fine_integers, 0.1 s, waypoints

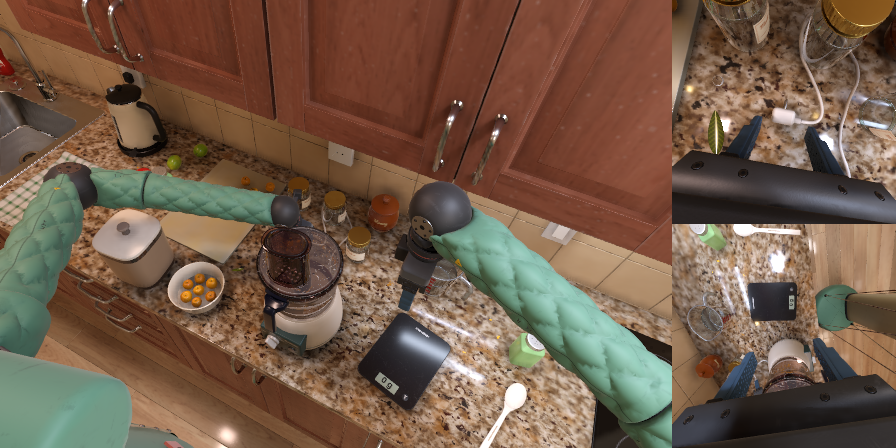R 564 -249 433, 0 0 -100, -100 1 0, 78. L 811 135 59, 38 -1 -92, -3 -100 0, 60. Camera 150 -266 1092, 57 24 -79, 43 -90 3
56429,-24949,43252,22043,-22352,-11,7835,81116,13514,5886,30799,-420,6091,6020

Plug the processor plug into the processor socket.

56489,-24970,43221,22043,-22350,5,7834,81820,13629,4513,30808,-417,6085,5965
